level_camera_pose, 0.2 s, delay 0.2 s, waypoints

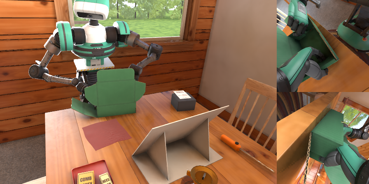R -219 550 937, 26 30 -92, 96 2 27, 0, tips 16 40 124, 26 52 125, 6 51 126, -10 43 56, -22 42 51. L -31 573 1040, 35 93 10, 89 -37 26, 29, tips 16 -27 123, 23 -70 124, 6 -72 125, -10 -40 65, -21 -39 59. Base. Camera 607, 2 44 90, 100 -4 0
R445638484526530408596502527000t500500500i500500500m500500500r500500500l500500500 L492643510535593510589463526029t500500500i500500500m500500500r500500500l500500500 B500500500

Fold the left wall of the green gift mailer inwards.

R445639484526527407596502527000t506538478i494485493m499480487r500499500 L492643510535593510589463526000t503464486i498520495m499522493r500500496l501499496
